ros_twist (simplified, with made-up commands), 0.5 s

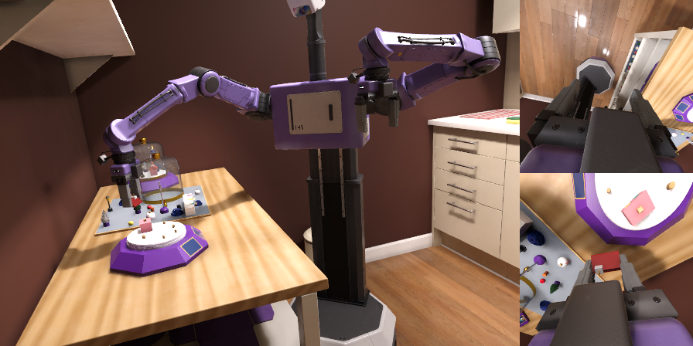R 602 -465 133, 0 -1 -100, 97 22 0, 47. L 361 250 303, 0 0 -100, 71 -71 0, 94. Base. Camera 1424 390 459, -87 -42 -24, -41 91 -10

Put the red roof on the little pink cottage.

right_twist: {linear: {x: 0.074, y: 0.126, z: -0.014}, angular: {x: 0.01, y: 0.00, z: 0.83}}
right_gripper: {position: 0.037}
left_twist: {linear: {x: 0.000, y: 0.000, z: 0.000}, angular: {x: 0.00, y: 0.00, z: 0.00}}
left_gripper: {position: 0.094}
cmd_vel: {linear: {x: 0.000, y: 0.000}, angular: {z: 0.000}}
